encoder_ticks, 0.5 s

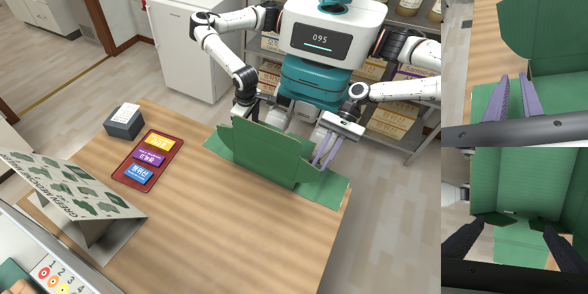R joints 100 28 -100 93 -75 88 -26, 447 -113 893, -13 0 -99, 99 -3 -13, 109. L joints 115 48 -129 140 -150 68 111, 484 169 911, 76 -9 -64, -4 -100 8, 20. Torso joints 303. Base. Camera 1057 178 1620, -52 -36 -77, -53 85 -4
3188,2371,912,3103,1200,3049,1756,109,3351,2592,578,3639,339,2816,3316,20,303,0,0,2048

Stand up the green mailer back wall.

3184,2393,898,3170,1153,3007,1795,104,3310,2873,655,3566,689,2621,2861,11,305,0,0,2048
